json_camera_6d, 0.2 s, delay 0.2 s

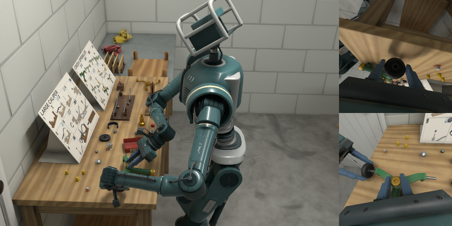R -170 216 1687, -76 64 13, -31 -52 80, 25. L -206 303 1599, 3 35 94, -100 -3 5, 55. Base. Camera 1111, 1 -86 -51
{"right": {"position": [-0.170, 0.216, 1.687], "rotation": [-0.578, -0.561, -0.592, -0.307, -0.523, 0.795], "gripper": 0.025}, "left": {"position": [-0.206, 0.303, 1.599], "rotation": [-0.049, 0.936, -0.349, -0.998, -0.033, 0.049], "gripper": 0.055}, "base": [0.000, 0.000, 0.000]}

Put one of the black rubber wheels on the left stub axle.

{"right": {"position": [-0.169, 0.214, 1.686], "rotation": [-0.574, -0.567, -0.592, -0.305, -0.523, 0.796], "gripper": 0.012}, "left": {"position": [-0.206, 0.299, 1.604], "rotation": [-0.049, 0.936, -0.349, -0.998, -0.034, 0.048], "gripper": 0.046}, "base": [0.000, 0.000, 0.000]}
